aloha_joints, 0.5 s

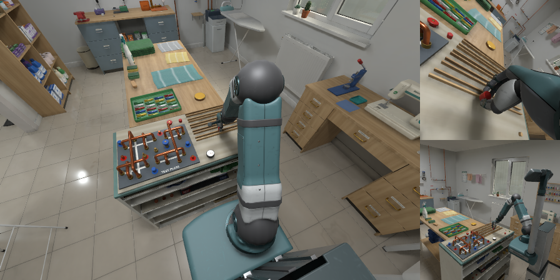R joints 16 31 117 -5 -1, 582 -133 114, 0 -1 -100, 96 -27 0, 15, tips 15 31 124, 24 62 125, 6 60 125. Torso joints 727. Base. Head -21 51. Camera 11 146 792, 58 -22 -78, -35 -94 0
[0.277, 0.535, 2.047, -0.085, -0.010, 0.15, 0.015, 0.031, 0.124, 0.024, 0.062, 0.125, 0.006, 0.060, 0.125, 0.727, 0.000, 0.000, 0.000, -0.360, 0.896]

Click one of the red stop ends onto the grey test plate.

[-0.019, 0.469, 2.048, -0.018, 0.001, 0.01, 0.016, 0.045, 0.120, 0.023, 0.056, 0.123, 0.006, 0.054, 0.122, 0.727, 0.000, 0.000, 0.000, -0.360, 0.896]
